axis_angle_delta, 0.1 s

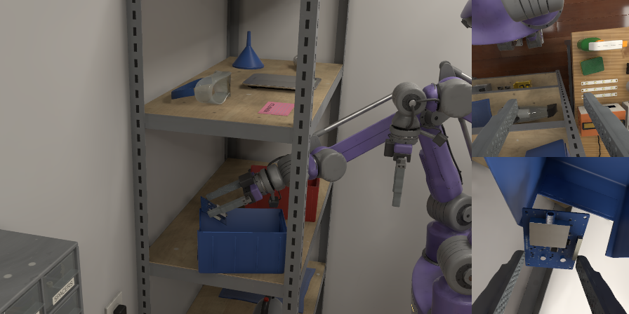R 624 191 162, 87 22 -44, -35 91 -23, 63. L 151 199 259, 0 0 -100, 0 100 0, 80. Camera 205 1534 796, 24 -91 -33, -96 -26 2

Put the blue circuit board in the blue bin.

right position: -0.5 0.2 -2.9; rotation: -0.34 0.94 0.00 8.9; gripper: 5.5
left position: 0.0 0.0 0.0
